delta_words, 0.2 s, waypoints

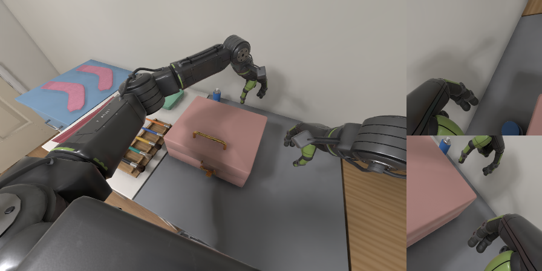R 256 375 234, 0 100 0, 7 0 100, 49, tips 15 14 124, 24 79 125, 6 79 125, -10 40 66, -22 39 60. L 195 396 507, 0 100 -2, -89 -1 -46, 72, tips 15 -3 124, 23 -91 125, 6 -91 125, -9 -40 66, -21 -39 60. Base. Head 19 52. Camera 535, 0 79 62, 100 0 0

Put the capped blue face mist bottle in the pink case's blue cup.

R right 0 tipaway 0 open 1t500499500i500501500m500501500r500500500l500500500 L right 18 down 48 tipaway 1 cw 1 open 1t500501500i500501500m500500500r500500500l500500499 B500500500 E499500
